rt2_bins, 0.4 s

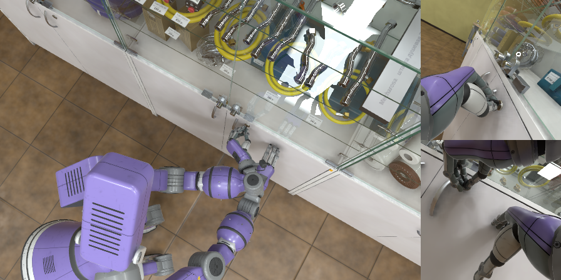R 640 202 204, 41 63 -65, 50 44 74, 96, tips 15 -12 123, 21 106 124, 4 106 125, -12 106 121. L 576 303 310, 56 72 -42, 78 -62 -3, 0, tips 15 -40 124, 22 -53 125, 7 -55 125, -13 -48 121. Camera 360 -31 1678, 6 23 -97, 97 -25 0

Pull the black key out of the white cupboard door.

0 128 128 128 128 128 128 0 128 128 128 128 128 128 128 128 128 128 128 128 131 126 128 128 128 128 255 128 128 128 128 129 128 128 129 127 128 128 128
